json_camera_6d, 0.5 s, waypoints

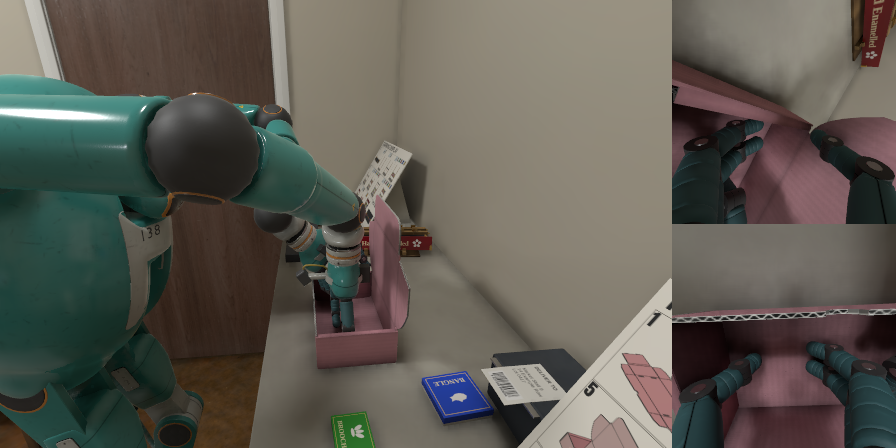R 16 200 652, 2 94 33, -11 -33 94, 48, tips 0 -33 146, 12 32 147, -12 32 147. L 42 118 754, 68 58 45, 55 -81 22, 51, tips 0 38 145, 12 -30 147, -12 -31 146. Base. Camera 425, -2 -94 -33
{"right": {"position": [0.016, 0.200, 0.652], "rotation": [-0.994, 0.051, -0.096, -0.107, -0.331, 0.938], "gripper": 0.048, "thumb": [0.000, -0.033, 0.146], "index": [0.012, 0.032, 0.147], "middle": [-0.012, 0.032, 0.147]}, "left": {"position": [0.042, 0.118, 0.754], "rotation": [-0.488, -0.097, 0.867, 0.549, -0.807, 0.218], "gripper": 0.051, "thumb": [0.000, 0.038, 0.145], "index": [0.012, -0.030, 0.147], "middle": [-0.012, -0.031, 0.146]}, "base": [0.000, 0.000, 0.000]}

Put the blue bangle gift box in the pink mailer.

{"right": {"position": [0.013, 0.128, 0.626], "rotation": [-0.995, 0.047, -0.092, -0.102, -0.327, 0.939], "gripper": 0.050, "thumb": [0.000, -0.034, 0.146], "index": [0.012, 0.033, 0.147], "middle": [-0.012, 0.033, 0.147]}, "left": {"position": [0.031, 0.082, 0.744], "rotation": [-0.498, -0.086, 0.863, 0.551, -0.800, 0.238], "gripper": 0.055, "thumb": [0.000, 0.037, 0.146], "index": [0.012, -0.035, 0.146], "middle": [-0.012, -0.036, 0.146]}, "base": [0.000, 0.000, 0.000]}
